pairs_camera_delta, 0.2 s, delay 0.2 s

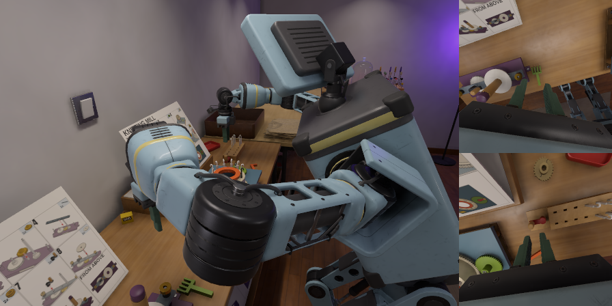R -15 -68 1318, 3 92 40, 29 -39 87, 18. L -150 162 650, 5 91 42, 73 -31 61, 34. Base. Camera 620, -4 -91 -41

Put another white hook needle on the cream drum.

R: position x=+17 y=-23 z=+105 rotation rx=+0.3 ry=+0.1 rz=-0.3 | L: position x=+0 y=+0 z=+0 | base forward=+0 left=+0 turn_left=+0.0
